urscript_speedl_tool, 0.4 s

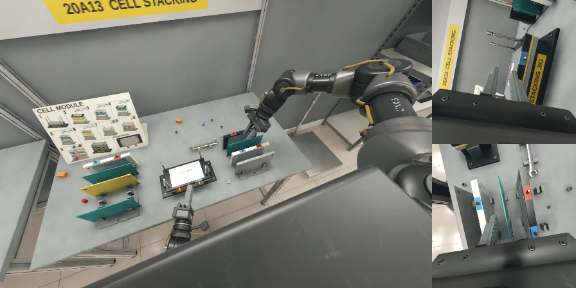R 153 593 483, -40 91 -15, -34 0 94, 25. L -107 637 229, 10 0 100, 0 100 0, 23. Base. Camera 1601, 0 81 59, 100 0 0

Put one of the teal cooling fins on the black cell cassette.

speedl(in_tool([-0.024, 0.002, 0.049, 0.00, -0.01, 0.01]), a=5) # right
rq_move(198) # right
speedl(in_tool([-0.068, -0.069, -0.037, -0.21, 0.07, -0.09]), a=5) # left
rq_move(202) # left
set_base([0.000, 0.000, 0.000])
